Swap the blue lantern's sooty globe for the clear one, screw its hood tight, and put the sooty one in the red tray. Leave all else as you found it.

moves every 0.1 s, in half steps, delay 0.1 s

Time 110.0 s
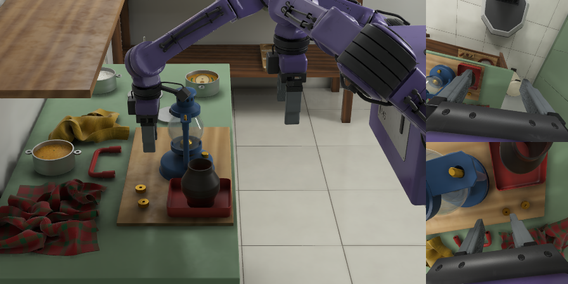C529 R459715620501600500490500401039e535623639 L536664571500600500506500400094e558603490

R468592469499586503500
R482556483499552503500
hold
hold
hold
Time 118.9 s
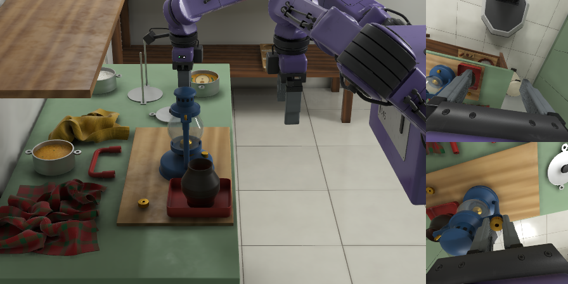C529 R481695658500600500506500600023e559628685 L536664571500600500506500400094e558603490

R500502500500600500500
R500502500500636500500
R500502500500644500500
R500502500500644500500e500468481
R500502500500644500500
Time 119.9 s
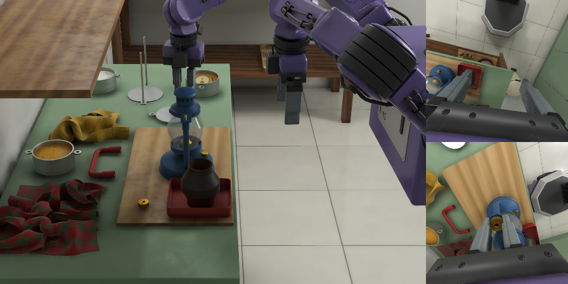C529 R480695658500600500595500469023e558616678 L536664570500600500506500400094e558603490

R502502499500644500500
R502502499500644500500
R502502499500644500500e491464449
R502502499500644500500
R501502497500644500500
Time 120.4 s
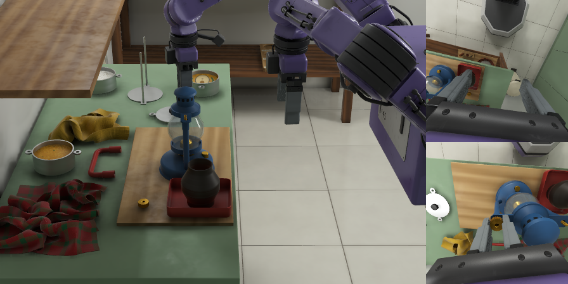C529 R481695658500600500513500401023e557607668 L536664571500600500506500400094e558603490

R501502497500644500500e488474441
R501502497500644500500
R501502497500644500500
R501502497500646500500
R500502496500646500500
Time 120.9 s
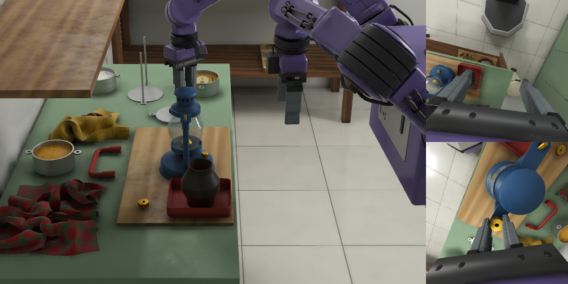C529 R481695658500600500417500445023e555601654 L536664571500600500506500400094e558603490

R500502496500644500500e485494440
R498502497500644500500
R498502497500636500500
R498502497500594500500
R498502497500546500500
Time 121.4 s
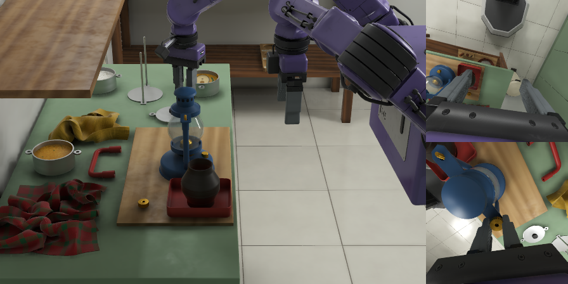C529 R481695658500600500414500551023e552599641 L536664571500600500506500400094e558603490

R499502498
hold
hold
R499502498500500500510
R499502498500500500509
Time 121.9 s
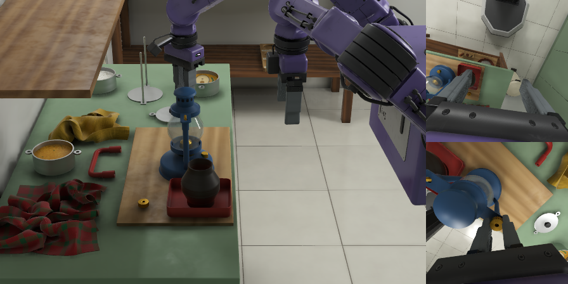C529 R481695658500600500426500567023e551600638 L536664571500600500506500400094e558603490

hold
hold
R502498499500472500500
R502498499500424500500
R500500500500382500500
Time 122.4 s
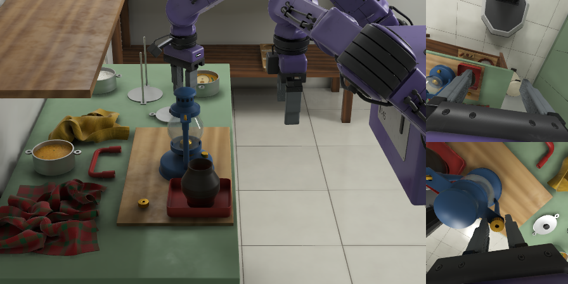C529 R481695658500600500420500560032e551600638 L536664570500600500506500400094e558603490

R501500502500362500500e514502565
R499500503500356500500
R500500500498356501500
R500500500500356500500
R502500499500356500500
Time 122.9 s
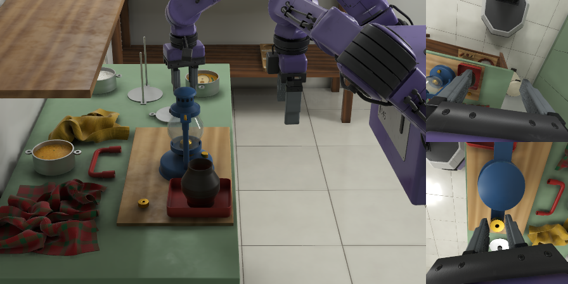C529 R481696658500600500409500460032e554600651 L536664571500600500506500400094e558603490

R500498500500356500500e511524564
R500500500500356500500
R500500500500356500500
R500500500500356500500e508534557
R500500500500356500500
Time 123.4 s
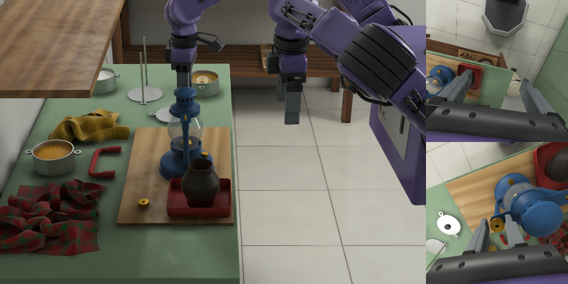C529 R481695658500600500497500400032e557605665 L536664571500600500506500400094e558603490

R500500500500356500500
R500500500502356499500e506542546
R500500500502356499500
R500500500500356500500
R500500500500356500500
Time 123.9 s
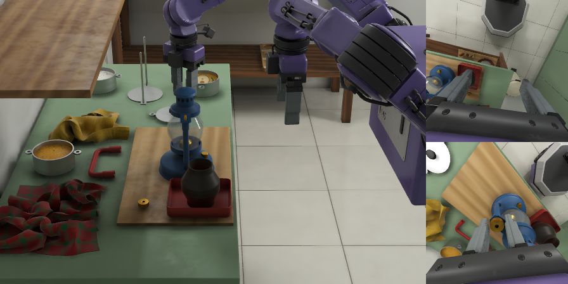C529 R481695658500600500589500454032e558614676 L536664571500600500506500400094e558603490

R500500500500356500500e505540533
R502500499500356500500
R502500499500356500500
R500500500500356500500
R500500500500382500500
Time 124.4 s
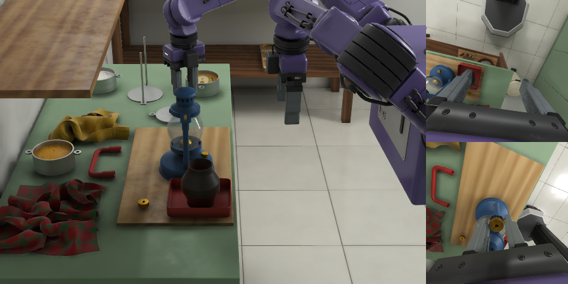C529 R481695658500600500580500560032e559622683 L536664571500600500506500400094e558603490

R500500500500430500500
R500500500500474500467
hold
R500498500500500500500
hold
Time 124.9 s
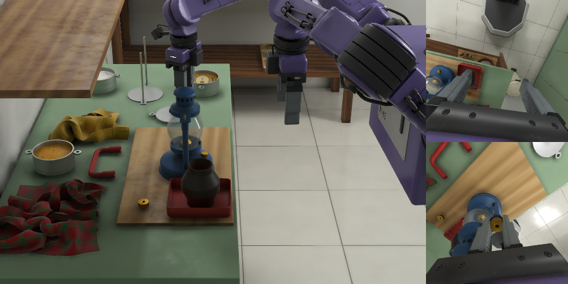C529 R481696658500600501549499587023e559625684 L536664570500600500506500400094e558603490

R502500499498526501500e501502502
R501500497498574501500
R501500497500618500500
R501500497500640500500e500468481
R501500497500644500500
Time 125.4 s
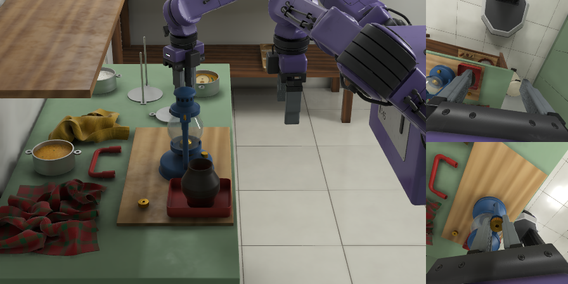C529 R481696658500600500584500555023e559623683 L536664571500600500506500400094e558603490

R502500499500644500500
R500500500500644500500e499462472
R500500500500644500500
R500500500500646500500
R499500498500646500500e496460460
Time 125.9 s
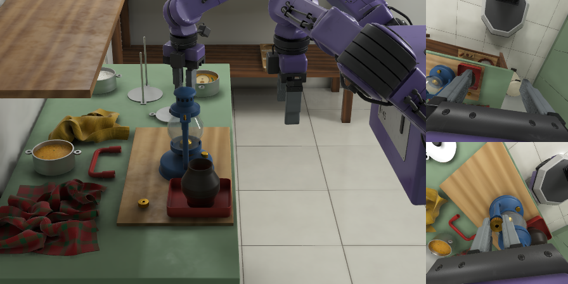C529 R481696658500600500586500449023e558615677 L536664571500600500506500400094e558603490

R499500498500644500500
R499500498500644500500
R500500500500644500500e492464448
R500500500500644500500
R500500500500644500500
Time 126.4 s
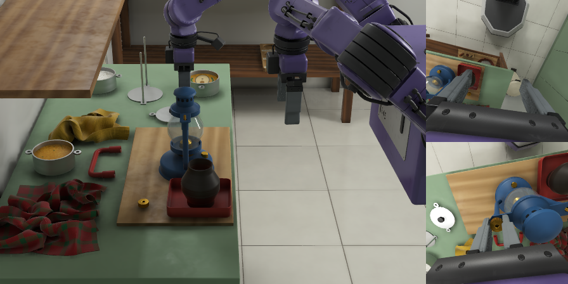C529 R481696658500600500491500400023e557606667 L536664571500600500506500400094e558603490

R500500500502644499500e490474440
R500500500502644499500
R500500500500644500500
R500500500500644500500
R500500500502644499500e488490437
